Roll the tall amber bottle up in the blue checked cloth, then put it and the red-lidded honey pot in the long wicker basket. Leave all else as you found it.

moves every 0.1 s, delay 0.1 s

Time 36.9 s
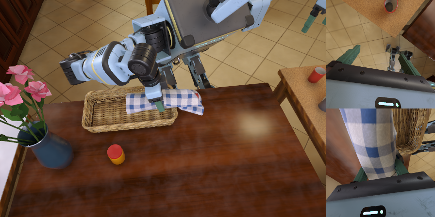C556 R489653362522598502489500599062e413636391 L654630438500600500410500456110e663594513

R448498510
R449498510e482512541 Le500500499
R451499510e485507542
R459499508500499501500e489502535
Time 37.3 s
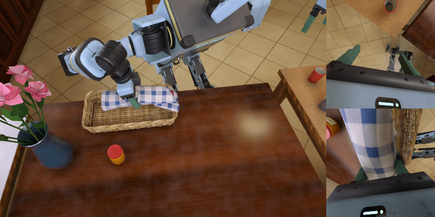C556 R466653366521598502489500599062e405641409 L654630438500600500410500456110e663594513

R470498506e493498526
R485498503e496497515
R495498501
hold
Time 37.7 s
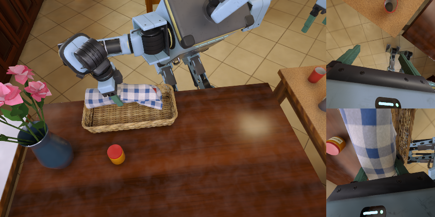C556 R456653368521598503488500599062e403640417 L654630438500600500410500456110e663594513

hold
hold
hold
hold
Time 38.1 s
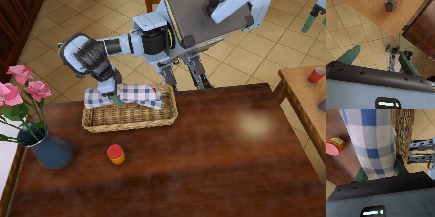C556 R456653368521598503488500599062e403640416 L654630438500600500410500456110e663594513

hold
R500508500
R500519500e497494516
R499530500500501500500e496490524
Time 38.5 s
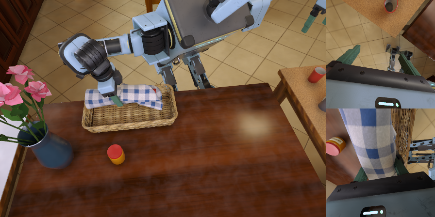C556 R456656368521598503488500599062e402639420 L654630438500600500410500456110e663594513

R499534502e497491524
R499535506e498496522
R499531510e498500522
R498525515e499501523
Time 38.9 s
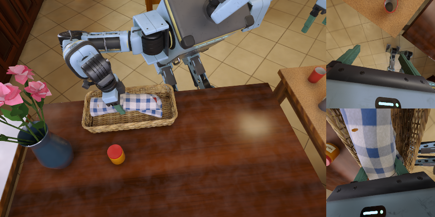C556 R456671369521598503489500599062e401637430 L654630438500600500410500456110e663594513

R498520518500501500500e500501523
R498517519e501501522
R499516517
R499512512
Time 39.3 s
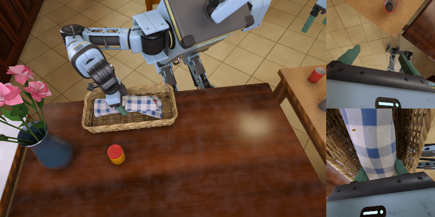C556 R455681376521598502490500599062e401638439 L654630438500600500410500456110e663594513

R499508507
R499504504
hold
hold
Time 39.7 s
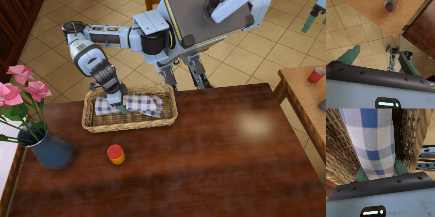C556 R455684379521598501490501599062e401638442 L654630438500600500410500456110e663594513

hold
R500498500500500500500
hold
hold
hold
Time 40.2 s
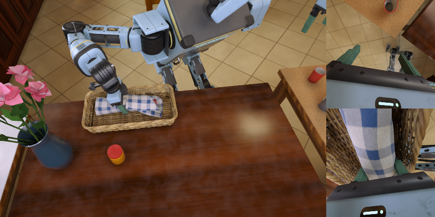C556 R455684379521598501490501599062e401638442 L654630438500600500410500456110e663594513

hold
R500498500
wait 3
R500500500500500500516
R500502501
R500504501
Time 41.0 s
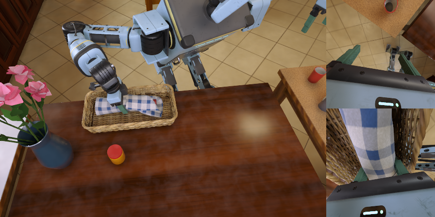C556 R455684379521598501490501599069e401637442 L654630438500600500410500456110e663594513

R499503501501500500500
hold
R500500500
hold
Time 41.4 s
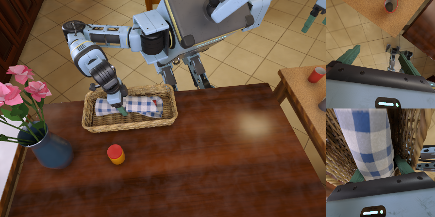C556 R454685379521598502490500599078e401637442 L654630438500600500410500456110e663594513

hold
R500499500
R499489500
R498477500500499500500
R498464497499498501500e499500491
R497456493499496501503e499500482
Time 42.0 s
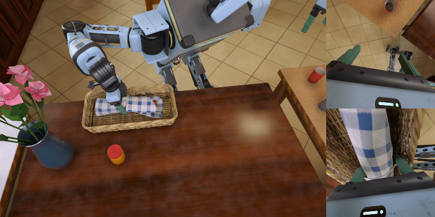C556 R454678379521598502489500599078e401637440 L654630438500600500410500456110e663594513

R497464486498491503500
R498479479497485504505
R499489475496482505500e502492468
R500494474496482505503e502492472
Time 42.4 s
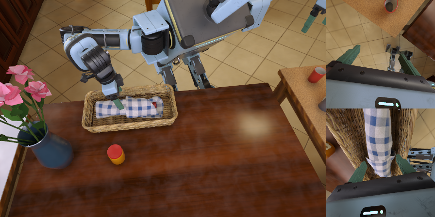C556 R453665372516599501473503596083e401635428 L654630438500600500410500456110e663594513

R500495474496483506500e503494472
R499495474496483506500e504498472
R499495474495483505500e505503473
R500495475495483505505e505504475
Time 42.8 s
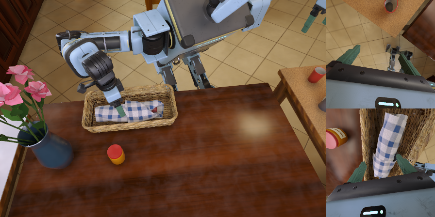C556 R453662361508600498448506585086e403634416 L654630438500600500410500456110e663594513

R500495475495483505500
R500495474496482506500
R499494474496482506500
R499494474495483505504
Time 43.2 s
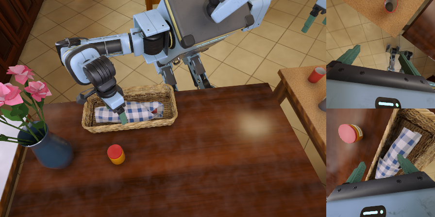C556 R453660350501600493427506568091e406635406 L654630438500600500410500456110e663594513

R499495474495483505500
R500495474496483505503
R501496474496483506500
R500498473495483506500
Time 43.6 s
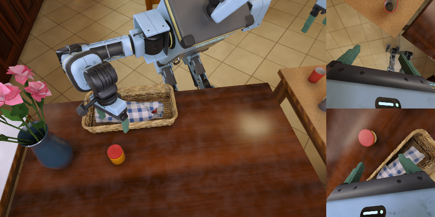C556 R453657338497599486412504547098e409636398 L654630438500600500410500456110e663594513

R499505472495483505500
R499513473496484504500
R498520480497490503500
R498524489498497502503
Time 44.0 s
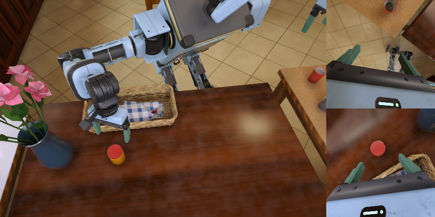C556 R453661327494598479403500525098e411637394 L654630438500600500410500456110e663594513

R499517497
R500506500500500500500
hold
R500500500
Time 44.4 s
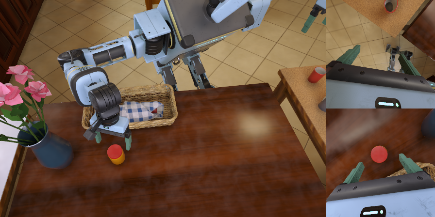C556 R452666325494597478403499524101e411637395 L654630438500600500410500456110e663594513

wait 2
R499505497503500499497
R499512495506500498495
R499521492509500497500
R499527491511500496491
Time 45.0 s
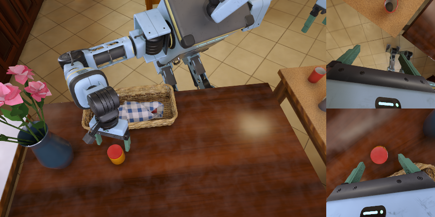C556 R452670324496599484403499524096e412638392 L654630438500600500410500456110e663594513

R499529493509501497500
R499528496505500499493
R500523498
R500519499500500500500
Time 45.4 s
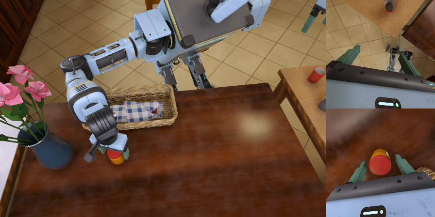C556 R452682321499600495403500524080e414640389 L654630438500600500410500456110e663594513

R500511499
hold
R500500500
R500500500500500500460
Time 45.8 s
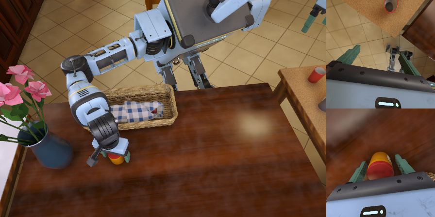C556 R452686320499600495403500524080e414640389 L654630438500600500410500456110e663594513

R500500500500500500460
R500500500500500500460
R500499500500500500460
R500498500500500500490
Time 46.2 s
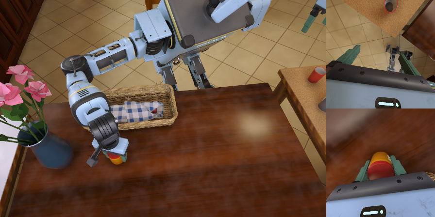C556 R452686320499600495403500524055e414640389 L654630438500600500410500456110e663594513

R500490500500500500490
R500481500500500500490
R501477500
R501478500
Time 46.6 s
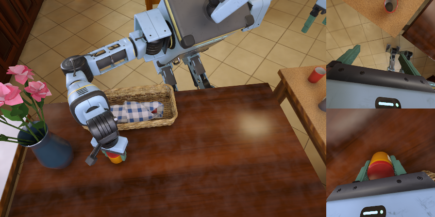C556 R452681320499600495403500524055e415640388 L654630438500600500410500456110e663594513

R500486500
hold
R500499500
hold
R500497501
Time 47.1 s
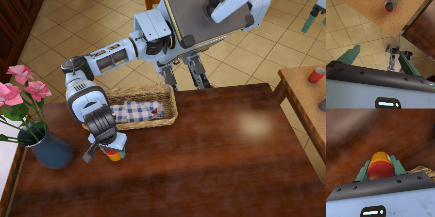C556 R452676320499600495403500524055e415640388 L654630438500600500410500456110e663594513

R499489507499499500500
R497478514499498500500
R495467522500497500500
R494462530500495500500
